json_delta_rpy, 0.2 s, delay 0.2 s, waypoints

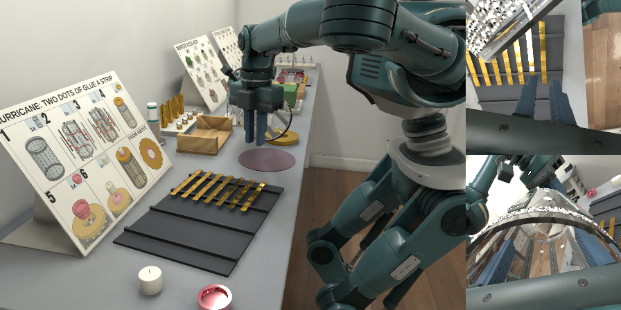R 389 -22 187, -25 97 -2, 86 22 -46, 82. L 390 167 161, -1 1 -100, -81 58 1, 18. Base. Camera 397 949 459, 5 -92 -40, -100 -5 0

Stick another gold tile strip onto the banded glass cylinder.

{"right": {"position": {"x": 0.0, "y": 0.3, "z": 1.8}, "rotation": {"roll": 0.8, "pitch": 0.2, "yaw": 0.0}, "grip": 1.00}, "left": {"position": {"x": -1.1, "y": 20.0, "z": -80.0}, "rotation": {"roll": 0.0, "pitch": 0.2, "yaw": 12.5}}, "base": {"forward": -0.1, "left": 0.5, "turn_left": 0.0}}
